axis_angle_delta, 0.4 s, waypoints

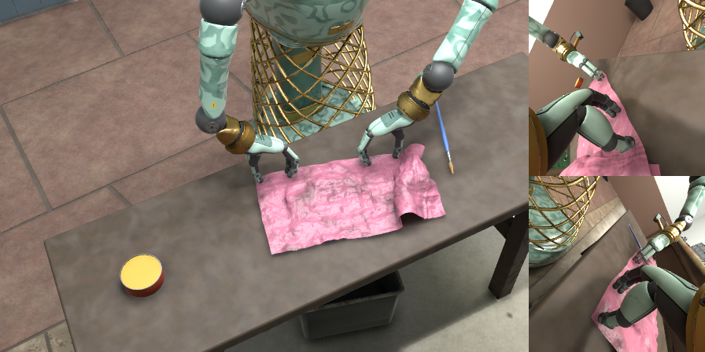R 317 -259 473, 18 0 -98, 17 98 3, 46, tips 12 10 104, 18 68 105, 3 69 105. L 377 -47 473, 16 -7 -98, 26 97 -3, 45, tips 11 -11 104, 18 -68 105, 4 -69 105. Camera 1089 -563 1432, -61 23 -76, 42 90 -7

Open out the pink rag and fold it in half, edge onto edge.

right position: 0.1 0.2 -0.2; rotation: 0.86 0.50 -0.09 0.2; gripper: 2.5; thumb: 0.1 0.5 0.0; index: 0.0 -0.5 0.0; middle: 0.0 -0.6 0.0
left position: 0.1 -0.3 -0.2; rotation: -0.50 0.85 -0.15 0.2; gripper: 2.5; thumb: 0.1 -0.5 0.0; index: 0.0 0.5 0.0; middle: 0.0 0.4 0.0
